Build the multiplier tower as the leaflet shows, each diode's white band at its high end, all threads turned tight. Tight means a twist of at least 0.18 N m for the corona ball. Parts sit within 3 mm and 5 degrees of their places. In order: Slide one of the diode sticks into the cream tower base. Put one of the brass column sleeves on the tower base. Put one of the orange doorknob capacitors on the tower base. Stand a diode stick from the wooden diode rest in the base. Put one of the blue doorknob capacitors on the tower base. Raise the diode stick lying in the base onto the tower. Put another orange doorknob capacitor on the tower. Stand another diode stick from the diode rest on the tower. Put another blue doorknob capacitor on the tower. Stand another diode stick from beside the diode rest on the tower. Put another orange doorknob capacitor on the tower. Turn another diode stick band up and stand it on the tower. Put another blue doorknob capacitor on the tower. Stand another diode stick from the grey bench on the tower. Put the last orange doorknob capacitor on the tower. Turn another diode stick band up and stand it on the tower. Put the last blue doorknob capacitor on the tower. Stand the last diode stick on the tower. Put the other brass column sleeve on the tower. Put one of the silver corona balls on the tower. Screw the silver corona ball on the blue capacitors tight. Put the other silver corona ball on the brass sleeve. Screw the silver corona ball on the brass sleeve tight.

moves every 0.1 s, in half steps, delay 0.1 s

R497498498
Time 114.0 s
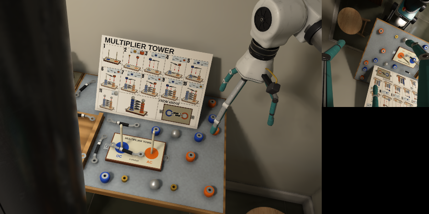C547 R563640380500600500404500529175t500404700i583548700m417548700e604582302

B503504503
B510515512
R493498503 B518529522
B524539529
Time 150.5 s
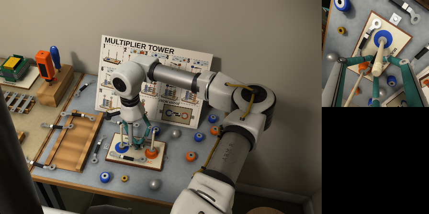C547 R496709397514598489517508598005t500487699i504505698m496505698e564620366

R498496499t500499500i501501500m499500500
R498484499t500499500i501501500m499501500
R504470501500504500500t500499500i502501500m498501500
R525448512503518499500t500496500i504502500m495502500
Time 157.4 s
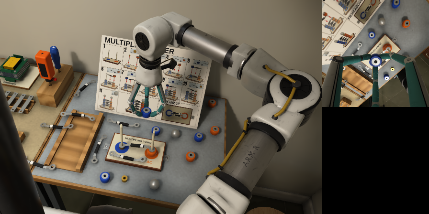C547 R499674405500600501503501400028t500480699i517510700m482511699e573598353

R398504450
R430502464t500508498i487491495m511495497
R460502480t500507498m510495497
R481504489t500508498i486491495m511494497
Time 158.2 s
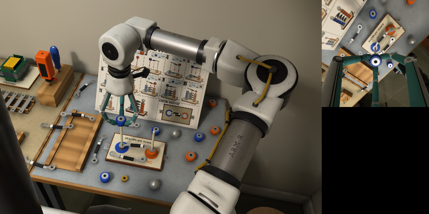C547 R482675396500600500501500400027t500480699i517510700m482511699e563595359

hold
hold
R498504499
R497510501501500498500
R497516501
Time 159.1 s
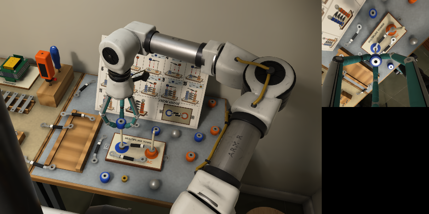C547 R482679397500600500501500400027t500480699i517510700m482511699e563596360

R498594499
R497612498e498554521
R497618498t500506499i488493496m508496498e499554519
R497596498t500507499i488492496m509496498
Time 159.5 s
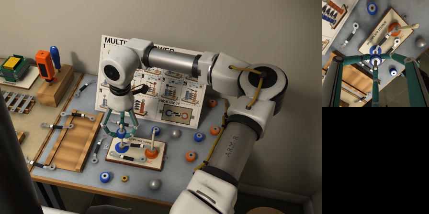C547 R482695397500600500501500400027t500480699i517510700m482511699e562603363

R498568496t501508498i485491494m511495496
R498540496t501510497i484490494m513494496
R498524499t500507498i487492495m508496497
R498512499i489493496
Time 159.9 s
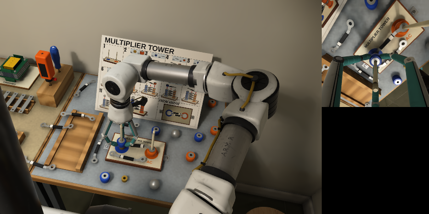C547 R482706397500600500501500400027t500480699i517510700m482511699e562608365

Ri488493496
Ri487492496m509497498
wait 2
R498500499t500505499i491494497m507497498
Rt500502499i497498499m502499499
Rt500499500i501500500m499500500
R497496498t500499500i501501500m499501500
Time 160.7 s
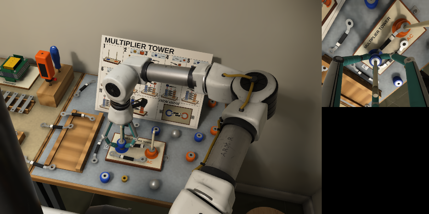C547 R482707397500600500501500400030t500479699i518511700m481511699e561609365

R497486498t500498500i501501500m499501500
R497468498t500498500i502501500m498501500
R498438499500502500500t500494500i506503500m495503500
R498408499500504500500m496502500
R499378497500506500500
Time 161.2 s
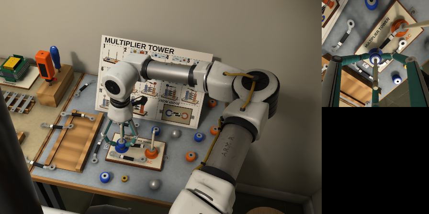C547 R482703397500600500501500400037t500475699i521513700m478513699e562608365

R500358493500510500500e514434469
R508356474500512500500e521430459
R520372453501514503500e535440449
R529438433499514502500
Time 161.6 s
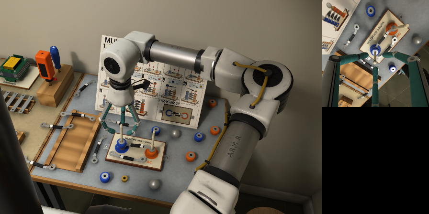C547 R483683396500600501496501400044t500472699i525515700m476514699e564598360

R531510427499516502500
R524582444500516500500
R511622466500514500500
R501634484499512502500e505562521
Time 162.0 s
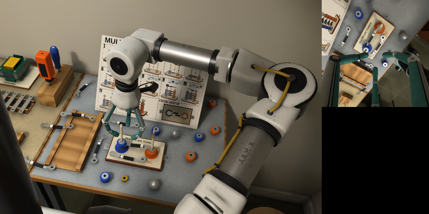C547 R488680386499600501488501401044t500472699i525515700m476514699e571595354

R497626493499510502500e499558523
R495600497
R497568498500504500500
R497538498
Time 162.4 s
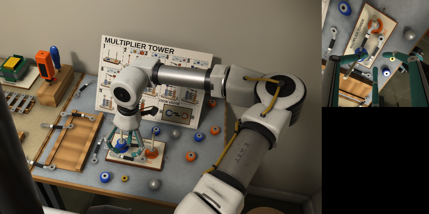C547 R488700384498600500482500402044t500472699i525515700m476514699e571604358

hold
hold
hold
hold
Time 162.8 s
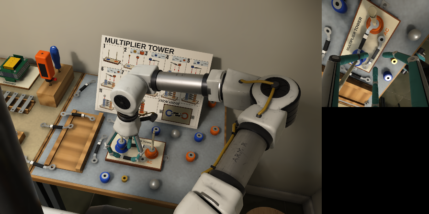C547 R488705384498600500481500402044t500472699i525515700m476514699e570606359

R498514499t500505500i495497499m504498500
R498526499
R498536499t500505500i496497500
R497534498t500505500i497498500m503498500
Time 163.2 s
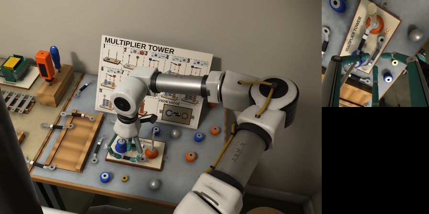C547 R488707384498600500481500402035t500477699i520512699m479512699e570607359

R497528498t500505500i496498500m503498500
R497520498t500505500i496498500m503498500
Rt500505500i496498500m503498500
R498504499t500505500i496498500m503498500
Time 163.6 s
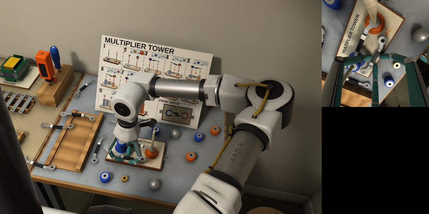C547 R488712384498600500481500402024t500483699i516509699m483510699e569610360

R498502499t500505500m503498500
Rt500505500i497498500m503498500
Rt500501500i497498500m503498500
Ri497497500m499501500
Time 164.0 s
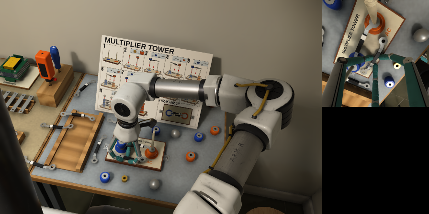C547 R488712384498600501481500402017t500488700i513509699m486508699e569610360

Rt500499500i496497500
R498492499
R498476499t500504499i497498499m504497499
R498446499502500501500t500511496i491495496m512493496
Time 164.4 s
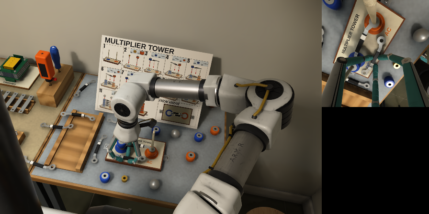C547 R488712384498600500481500402017t500486700i511507700m485509699e569610360

R499414497502498504500t500516494i485491493m518489493e522458471
R499386497504498508500t500517493i484488492m516489493
R501366498507498512500t500517494i488486494m510489496
R504356501507498515500i491486495m508489496
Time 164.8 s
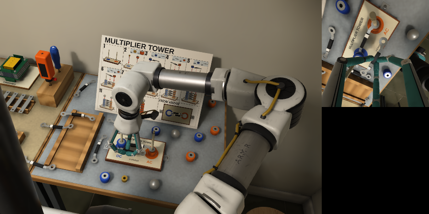C547 R488699384496600502481501402006t500489698i505507697m494507697e572605357

R511358505509496516500t500516495i491485495m508488496
R530386520507496515500t500516494i492485494
R543424537507498512500i492485494m507488496
R545464538504498508500i493484495m506488496
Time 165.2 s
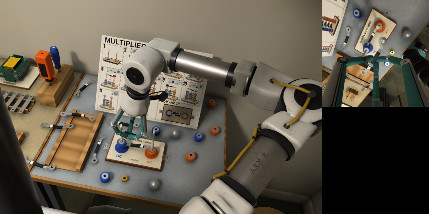C547 R490678387487599506483504402006t500488699i505506697m494506697e579599348

R535490531e526512476
R519504518
R508506510i487490493m513491494
hold
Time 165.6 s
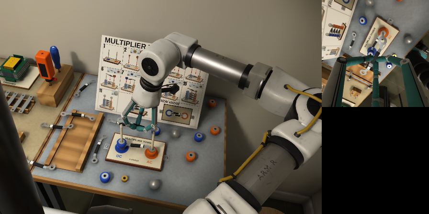C547 R496676391484598508484505401006t500488699i505505698m494505697e584600343

hold
R498500499
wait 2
Ri488488493m512489493
hold
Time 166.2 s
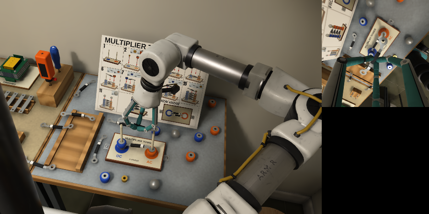C547 R496676392485599508484505401005t500489699i504506697m495506697e584600343

R496502495506500499500
R497504493509500497500
R497508493
R496510495
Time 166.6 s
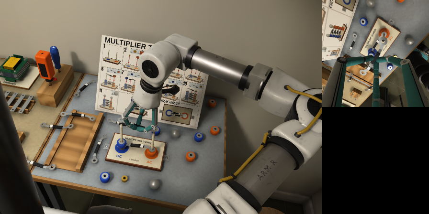C547 R496677392485598510484507402005t500488699i504506697m495506697e585600343

R497512498i489487493m511489494
R497512498
R498512499
R498510499
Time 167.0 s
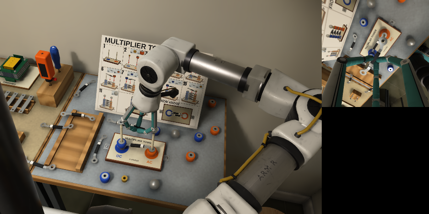C547 R496679392486598512484509402005t500488699i504506697m495506697e585601343

hold
R497502498
hold
hold
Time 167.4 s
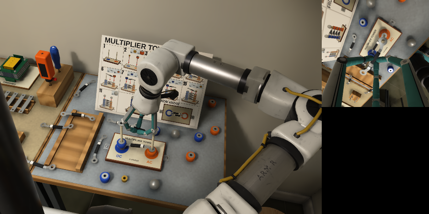C547 R496680392486598512484509402005t500488699i504506697m495506697e585601343

hold
R498504499
R497510498
R497514498i489486493m510488494
R497514498
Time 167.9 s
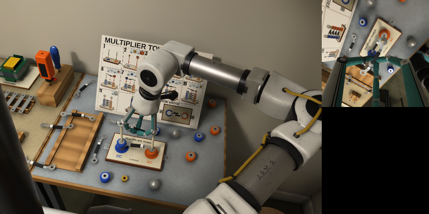C547 R496682392486598512484509402005t500488699i504506697m495506697e585602343

R498510499
hold
hold
hold
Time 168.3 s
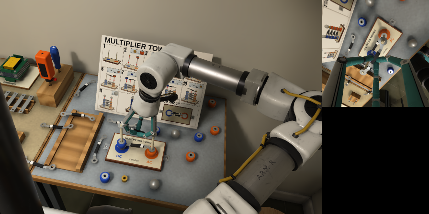C547 R496683392486598512484509402005t500488699i504506697m495506697e585603344

hold
R497500498
R497502498
R497510498
R497514498i490485493m510488494
R497514498
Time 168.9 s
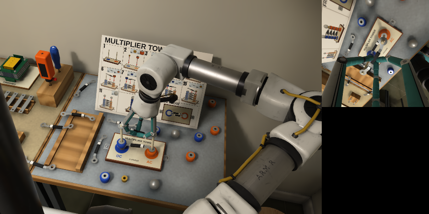C547 R496685392486598512484509402005t500488699i504506697m495506697e585603344

hold
hold
hold
hold
R498530499
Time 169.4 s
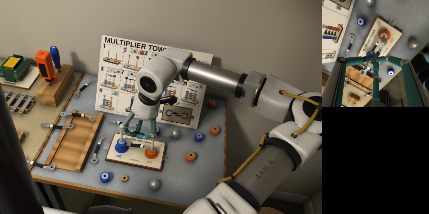C547 R496686391486598512484509402005t500488699i504506697m495505697e585604344

R498562499e502524508
R498588499
R498592499
R497574498
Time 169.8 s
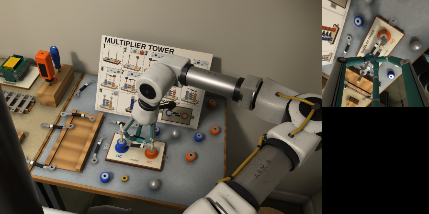C547 R496694392486598512484509402005t500488699i504506697m495505697e585607346

R498552496
R497532498
R497518498
R498508499
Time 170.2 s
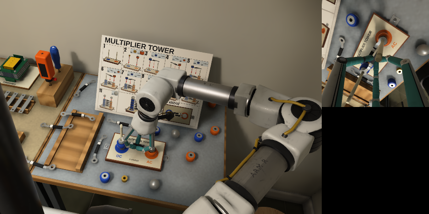C547 R496704391486598512484509402005t500488699i504506697m495505697e584611347

hold
R498500499i491485494m509488495
hold
hold
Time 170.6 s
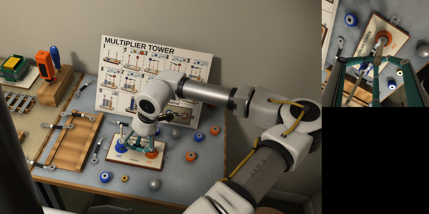C547 R496706392486598512484509402005t500488699i504505697m495505697e584612348

Rt500509497i495493497m505494497
R497500498t500501500i499500500m501500500
Rt500499500i501501500m499501500
R497496498t500499500i501501500m499501500
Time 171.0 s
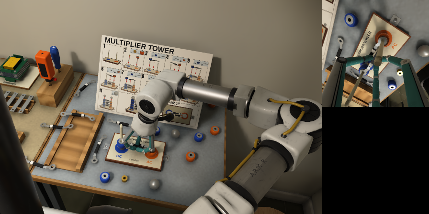C547 R496706392486598512484509402007t500487699i505506697m494506697e584612348

R498484499t500498500i502500500m498500500
R501464498t500498500i503501500m497501500
R516434499t500491500i511504501m490504501
R537412496501496498500t500487500i516507502m485507502e532470454
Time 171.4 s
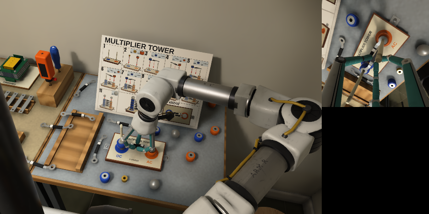C547 R496703392486598512484509402013t500484699i508508697m491508697e584611347

R574428498502476494500t500484500i519509501m482509502e549482432
R607462496501450488500t500487500i515508501m485508501e557502423
R625502498500426483500e555522426
R628528498499408480500
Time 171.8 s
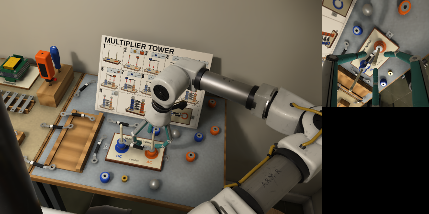C547 R509693391488599510500511401057t500464699i530518699m471518699e591608339

R622542499497398479500i502500500
R619548496495396479500
R616550497494402481500
R609546497494412484500e524524461
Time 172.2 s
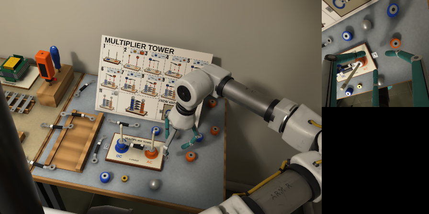C547 R529700391494600504552506415061t500463699i532518699m469519699e598613330

R588538495495434489500
R566526496497456493500
R538516497
hold
